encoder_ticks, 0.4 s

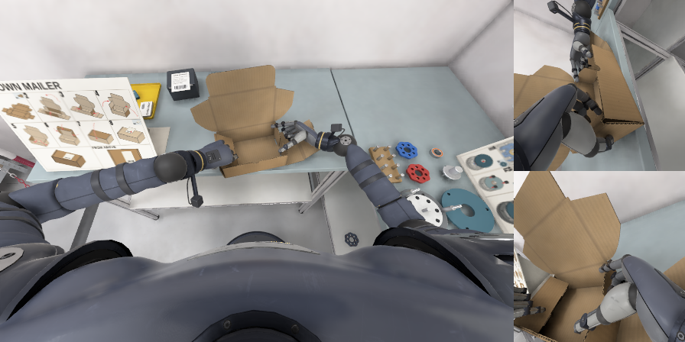R joints 10 33 -23 92 105 -42 -1, 499 -97 916, -15 93 -33, 98 18 5, 65, tips 23 -7 125, 20 101 126, 6 44 72, -9 40 65, -21 40 58. L joints 39 55 -75 129 19 -42 6, 422 94 906, 48 1 -88, -29 95 -14, 25, tips 16 -18 124, 15 -71 125, 6 -44 68, -10 -40 60, -22 -40 55. Torso joints 760. Base. Head -2 64. Camera 109 -2 1450, 44 -2 -90, -4 -100 0
2159,2424,1787,3093,3243,1566,2040,65,23,-7,125,20,101,126,6,44,72,-9,40,65,-21,40,58,2494,2670,1191,3517,2265,1571,2121,25,16,-18,124,15,-71,125,6,-44,68,-10,-40,60,-22,-40,55,760,0,0,2048,2021,2777

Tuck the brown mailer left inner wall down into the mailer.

2157,2415,1782,3073,3244,1559,2028,61,15,-3,125,16,97,126,6,44,68,-10,40,61,-21,40,55,2502,2669,1185,3512,2271,1573,2122,19,16,-22,124,15,-70,125,6,-44,67,-10,-41,60,-21,-41,53,759,0,0,2048,2021,2777
